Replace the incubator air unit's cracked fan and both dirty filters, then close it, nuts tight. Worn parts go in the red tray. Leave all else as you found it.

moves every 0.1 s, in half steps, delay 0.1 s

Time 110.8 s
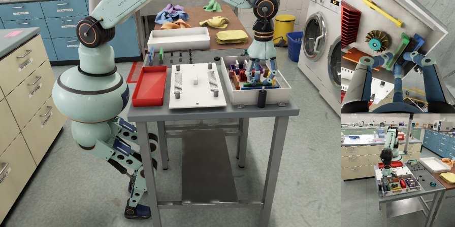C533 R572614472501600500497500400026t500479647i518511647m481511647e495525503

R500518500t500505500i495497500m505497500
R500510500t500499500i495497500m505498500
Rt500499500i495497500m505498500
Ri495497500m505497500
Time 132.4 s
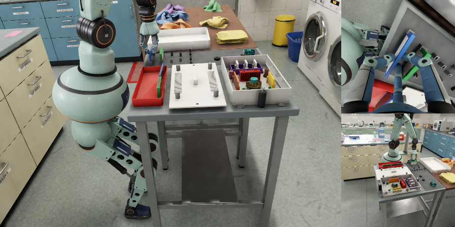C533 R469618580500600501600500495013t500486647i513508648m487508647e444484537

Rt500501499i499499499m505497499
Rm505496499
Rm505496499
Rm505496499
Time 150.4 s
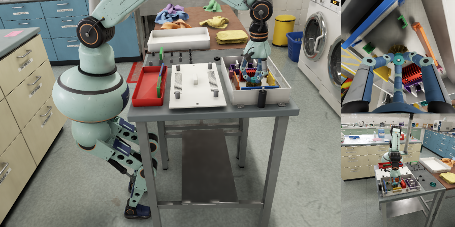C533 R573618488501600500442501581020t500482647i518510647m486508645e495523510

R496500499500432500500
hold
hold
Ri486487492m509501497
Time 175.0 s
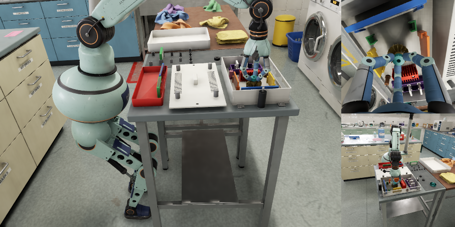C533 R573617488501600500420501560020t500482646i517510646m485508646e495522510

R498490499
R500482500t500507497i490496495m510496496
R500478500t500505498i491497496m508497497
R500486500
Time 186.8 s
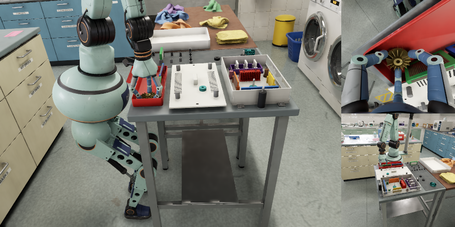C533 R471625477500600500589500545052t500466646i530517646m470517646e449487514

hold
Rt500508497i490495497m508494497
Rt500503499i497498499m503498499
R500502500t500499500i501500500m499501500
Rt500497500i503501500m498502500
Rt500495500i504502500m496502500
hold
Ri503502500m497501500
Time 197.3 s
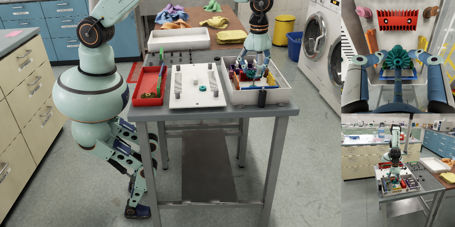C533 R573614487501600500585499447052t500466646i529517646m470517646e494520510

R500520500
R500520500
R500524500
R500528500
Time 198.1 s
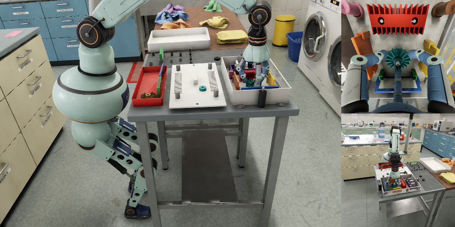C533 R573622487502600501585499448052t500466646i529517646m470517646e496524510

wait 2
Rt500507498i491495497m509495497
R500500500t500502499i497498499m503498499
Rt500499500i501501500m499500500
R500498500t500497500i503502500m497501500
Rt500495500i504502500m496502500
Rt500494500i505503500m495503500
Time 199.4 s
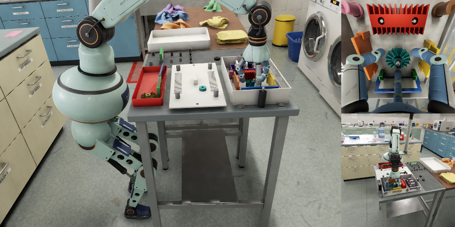C533 R573622487502600500585499448066t500459646i536520646m464520646e496524510

R500472500
R500452500
R496440501500496500500t500505500i495497500m505498500
R478446497500476500500t500511500i490494500m510495500
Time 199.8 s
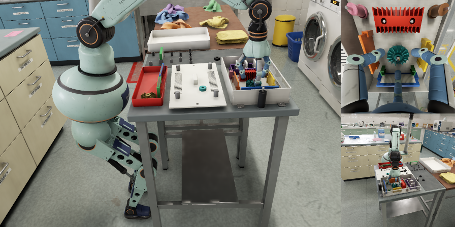C533 R573614488502600500585499448066t500459646i536520646m465520646e493520511

R455458496500452500500t500511500i490494500m510495500
R430476494499426502500t500503499i496498499m504498499
R411488489499404502500t500503500i497498500m502498500
R403496489499394502500i497498499m503498499
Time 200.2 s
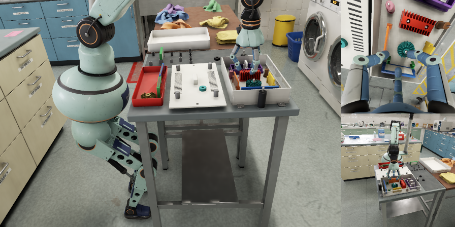C533 R561607486502600500599498490046t500468646i527515646m473516646e483507512

R402500491499394502500t500507499i492495498m507495498
R404502491499394502500t500501500i499500500m501500500
R403504489499394502500t500504499i495497499m504498499
R410510491499402502500t500498501i503502502m497502502
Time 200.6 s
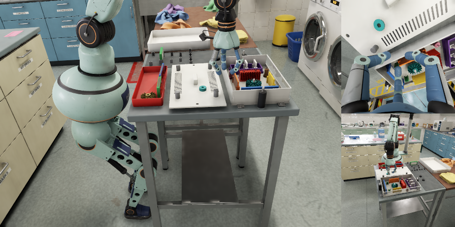C533 R539607483501600500576499565037t500473646i522513645m477513645e470497514

R420518493499412502500
R447522495499442502500
R473522498499470502500i502501500
R492516497499488502500
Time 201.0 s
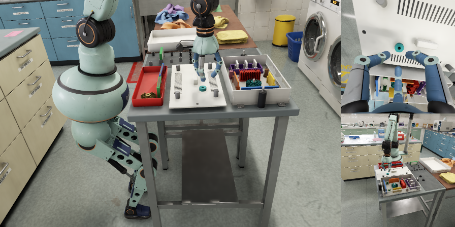C533 R524611482501600500530500595041t500471647i525514647m475515647e465494514

hold
hold
hold
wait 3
R499512504
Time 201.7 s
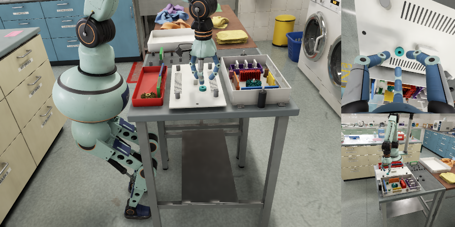C533 R524612481500600500529500596042t500471647i525514646m475515647e466494514

R496524507
R496532505
R499532504501502498500t500505500i496498500m504497500
R499530502
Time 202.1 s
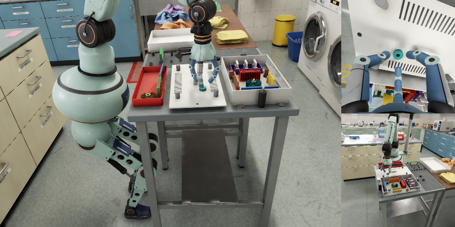C533 R524618483500600500529500596041t500472647i525514646m475514647e468496513

R500526500500500500500t500505500i496498500m505497500
R500514500t500505500i496498500m505498500
R500504500t500505500i496498500m505498500
Rt500505500i496498500m505497500
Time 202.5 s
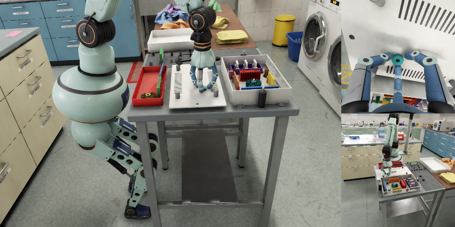C533 R524622483500600500529500596028t500479647i520512647m481511647e470497512

Rt500505500i496497500m505497500
Rt500505500i496497500m505497500
Rt500502499i498499499m503498499
Rt500505497i493496496m507495496
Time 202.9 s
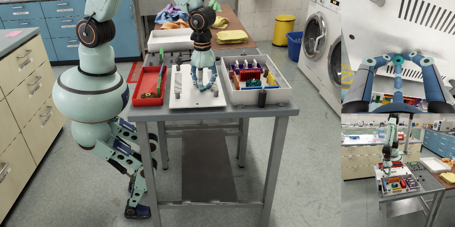C533 R524622483501600500529500596023t500481647i518510647m483510648e470497512

Rt500509495i489494494m512493493
Rt500510495i488493493m513492492
Ri488493494m512493493
hold
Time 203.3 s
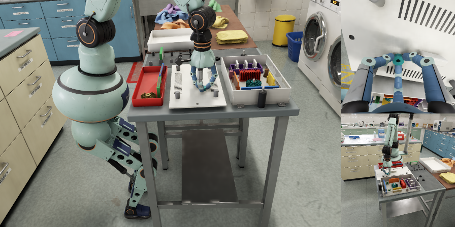C533 R524622483500600500529500596021t500482646i517510646m485509646e470497512

Ri489494495
R500498500
R500488500
R502474501
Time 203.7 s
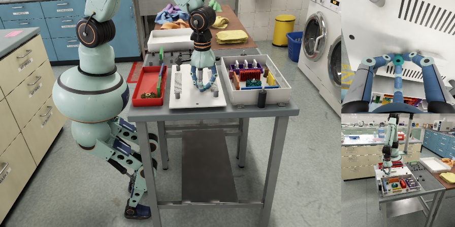C533 R524621483500600500529500596021t500482646i517510646m485510646e469497512

R511456499500492500500
R527444501500478500500
R556450504500456500500
R586464507500434500500m511492495
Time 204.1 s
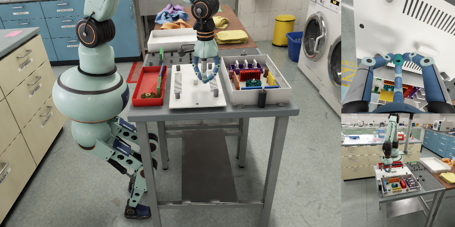C533 R532609483501600500505500600021t500482646i517510646m485510646e468496514

R607482508500418500500
R615492509501410498500
R617496509501408498500
R614500511501408498500
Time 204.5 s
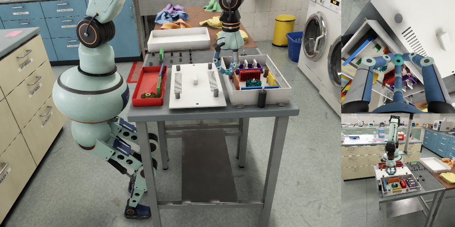C533 R557607486500600500441500581021t500482646i516510646m484509647e481506512

R601508508501420498500
R580514506501436498500
R553520505501458498500
R525522502499480497500
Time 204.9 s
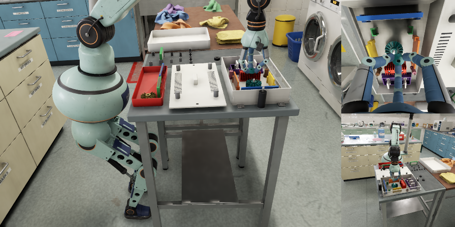C533 R572611488500600500413500550021t500482646i516510646m484509647e493519511

R508514501i489493495m511492493
hold
hold
hold
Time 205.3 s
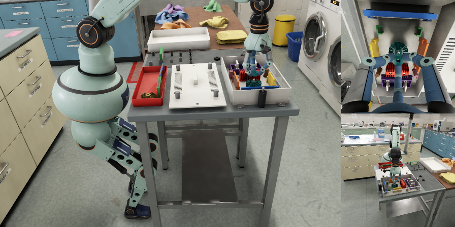C533 R573612488501600500413501549021t500482646i517510646m484509646e494520511

hold
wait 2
R501510498
R501518498500498500500
R500520500
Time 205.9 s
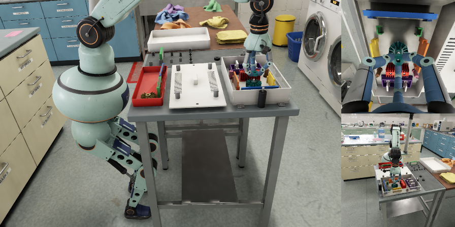C533 R573613487501600500413501549021t500482646i517510646m484509646e494521510

R500518500500508500500
R500512500500550500500
R500506500500594500500
R500504500500612500500
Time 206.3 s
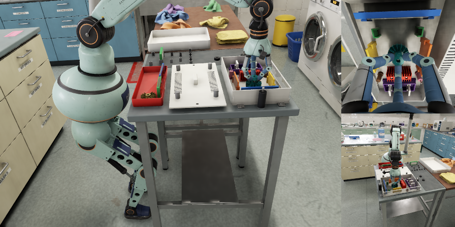C533 R573617487501600500436501577021t500482646i517510646m484509646e495522510

R500506500500616500500
R500506500500620500500
R500504500500618500500
R500502500502618501500
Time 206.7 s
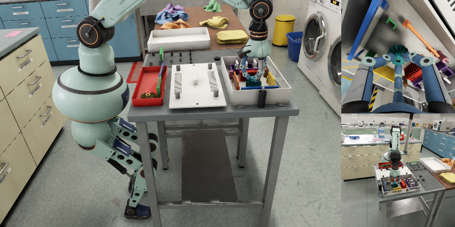C533 R573617487501600500519500598021t500482646i517509646m485510646e495522510

R500502500502620501500m510491495
R500502500500620500500
R500502500500618500500
R500502500500618500500
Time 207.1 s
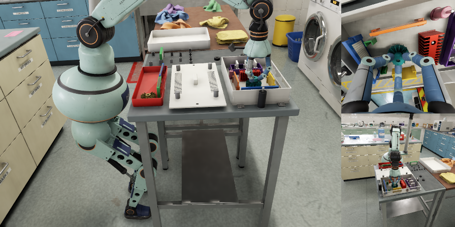C533 R573617487501600500589499546021t500482646i517509646m484509646e495522510

R500502500500618500500
R500502500500618500500
R500502500502616501500
R500502500502620501500
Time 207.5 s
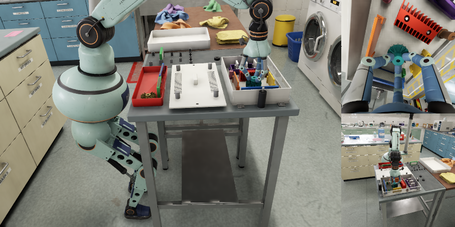C533 R573617487501600500595499470021t500482646i517509646m484509646e495523510

R502502501500618500500
R502502501500620500500
R502502501500618500500
R500502500500616500500
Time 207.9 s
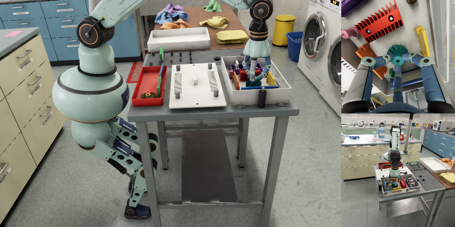C533 R573618487501600500536500407021t500482646i516509646m484509647e495523510

R500502500500618500500
R502502501500620500500
R502502501500620500500
R502502501500618500500
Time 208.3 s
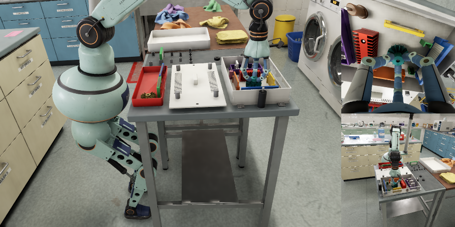C533 R573618487501600500449501414021t500482646i516509646m484509647e495523510

R502502501500618500500
R502502501500618500500
R502502501500608500500
R500502500500568500500
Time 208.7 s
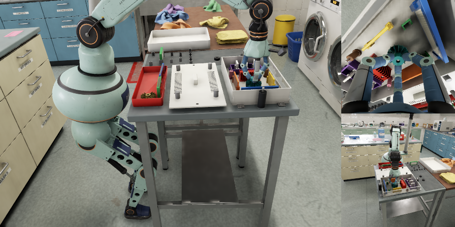C533 R573618487501600500401501485021t500482646i516510646m484509647e495522510

R500502500500522500500
hold
hold
Rt500507497i492494496m508493495
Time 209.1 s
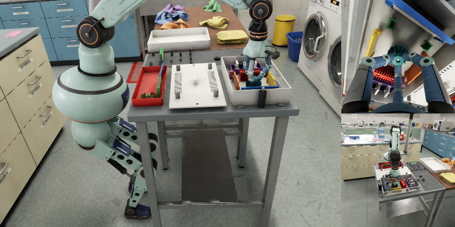C533 R573618487501600500400501505021t500482646i516509646m484509647e495522510

R502502501500496500500t500503499i497498499m503497499
R502500501500494500500t500499500i501501500m499501500
R500500500500486500500t500497500i502502500m497502500
R500502500500448500500t500495500i504502500m496502500
R500502500500406500500t500494500i505502500m494503500
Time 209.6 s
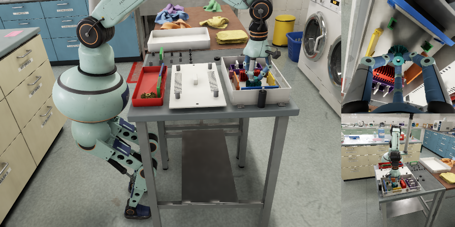C533 R573618487501600500401501486027t500479646i519511646m482511647e495522510

R500500500500386500500i504501500m496502500
R500498500500384500500i502501500
R500500500500384500500
R500500500501382498500
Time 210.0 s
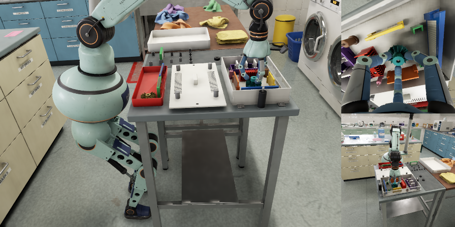C533 R573618487500600500447501415035t500474646i522513646m478513647e495523510

R500500500501382498500
R500500500498384499500
R500500500498382499500
R500500500500382500500
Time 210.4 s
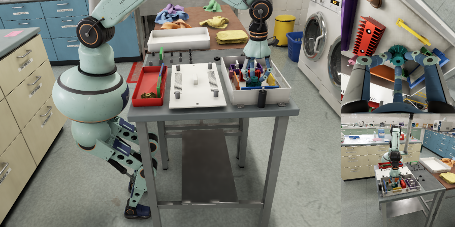C533 R573618487501600500522500403035t500474646i522513646m478513647e495522510

R500500500500382500500
R500500500500382500500
R500500500500382500500
R500500500500384500500
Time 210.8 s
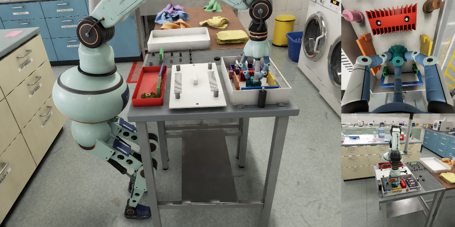C533 R573618487501600500594499466035t500474646i522513646m478513647e495522510

R500500500500382500500
R500500500500382500500
R500500500500382500500
R500500500498384499500
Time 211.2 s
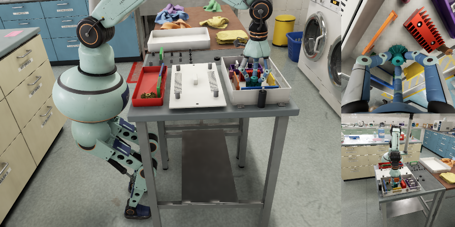C533 R573618487501600501585499553035t500474646i522513646m478513647e495522510

R500500500498384499500
R500500500500384500500
R500500500500384500500
R500500500500382500500
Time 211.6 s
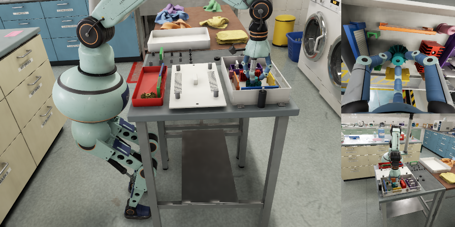C533 R573618487501600500513499599035t500474646i522513646m478513647e495522510

R500500500500382500500
R500500500500384500500t500505500i496498500m504497500
R500500500498384499500
R500500500499392497500i496498500m505497500
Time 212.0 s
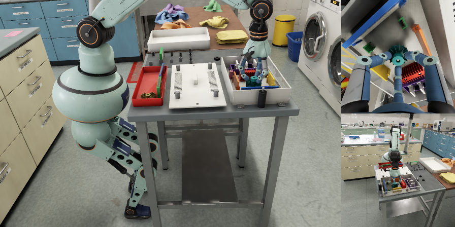C533 R573618487501600500430500572029t500478646i520512647m480511647e495523510

R500500500500434500500t500505500i496498500m505498500
R500500500500484500500i496498500m505498500
R500500500500546500500t500499500i496498500m505497500
R500500500500594500500t500502499i498498499m503498498
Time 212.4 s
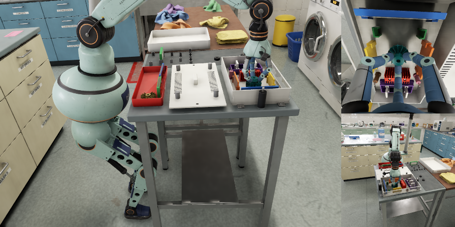C533 R573618487501600500416501555023t500481647i518510647m484510647e495522510

R500502500500614500500t500506497i493497496m507495496
R500502500500620500500t500510496i488495494m511493493
R500500500502618501500t500510496i487494494m512492493
R500500500502616501500i487495494
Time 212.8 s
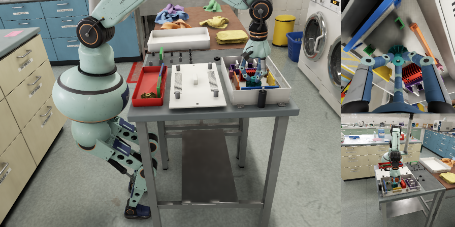C533 R573618487501600500498500600021t500482646i517508646m485510646e495522510

R500500500500616500500
R502500501500616500500
R502500501500620500500
R500500500500620500500
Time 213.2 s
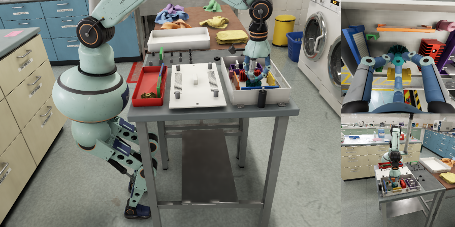C533 R573618487501600500568499573020t500482646i517508646m485510646e495522510

R500500500500618500500
R502500501502618501500
R502500501502616501500
R500500500500616500500i487497495
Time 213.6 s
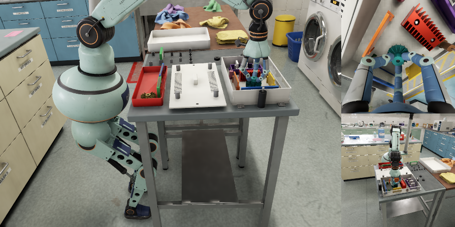C533 R573618487501600500600499491020t500482646i517508646m485510646e496523510

R500500500500616500500
R500500500500618500500
R500500500500616500500
R500500500500618500500
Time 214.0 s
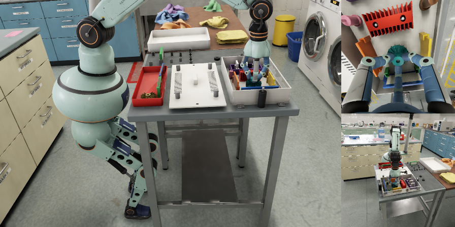C533 R573618487501600500546500411020t500482646i516508646m485510646e495523510

R500500500500618500500
R500500500500616500500
R500500500500616500500
R500500500500620500500
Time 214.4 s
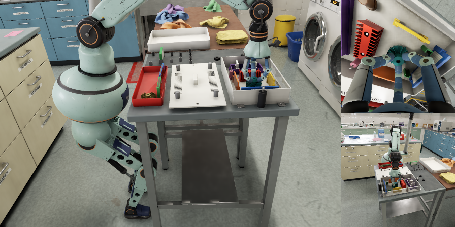C533 R573618487501600500470500404020t500482646i516508646m485510646e495523510

R500500500500618500500
R500500500500618500500
R500500500500616500500
R500500500500610500500
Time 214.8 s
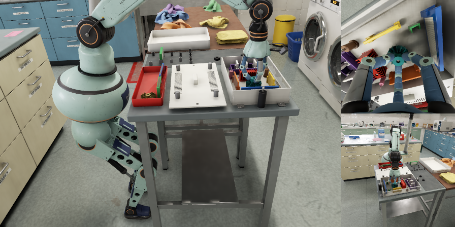C533 R573618487501600500407501464020t500482646i516508646m485510646e495523510

R500500500500568500500
hold
hold
hold
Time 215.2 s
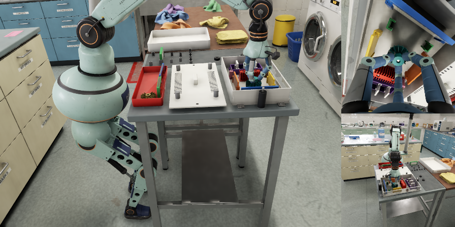C533 R573618487501600500400501505020t500482646i516508646m485510646e495522510

R500500500500498500500t500505498i493498497m506496497
R500500500500496500500t500499500i500499500m501500500
R500500500500496500500t500498500i502501500m498501500
R499500502500488500500t500496500i504502500m497502500
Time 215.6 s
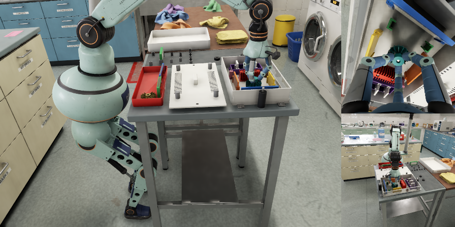C533 R573618487501600500400501503023t500480646i518509647m483511647e495522510

R500500500500448500500t500494500i505503500m495503500
R500500500500406500500t500494500i504503500m495502500
R500500500500386500500t500497500
R500500500500382500500
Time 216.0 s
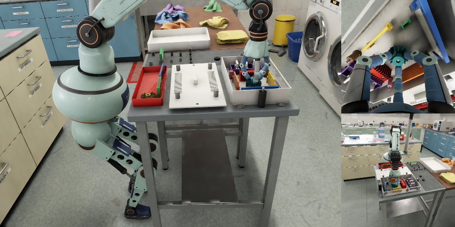C533 R573618487501600500416501445035t500474646i522512647m479513647e495522510

R500500500500384500500i500501500
R500500500500384500500
R500500500500384500500
R500500500500384500500
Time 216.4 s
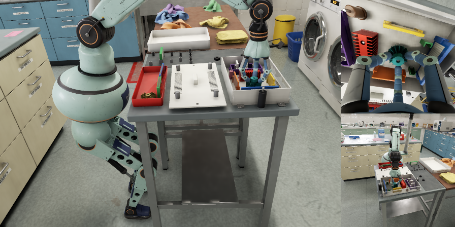C533 R573618487501600500490500401035t500474646i522513647m478513647e495523510

R500500500500382500500
R500500500500384500500
R500500500500382500500
R500500500500384500500
